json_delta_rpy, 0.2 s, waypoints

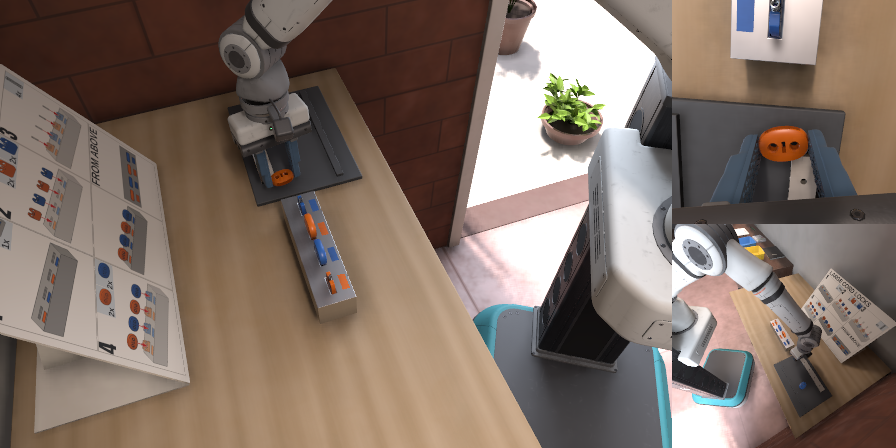R -23 -594 35, 7 6 -100, 67 -74 0, 37. Base. Camera 542 -318 664, -60 -20 -78, -26 97 -5

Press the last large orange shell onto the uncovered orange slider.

{"arm": {"position": {"x": 0.1, "y": -1.0, "z": 7.8}, "grip": 0.27}, "base": {"forward": 0.3, "left": 0.0, "turn_left": 0.0}}
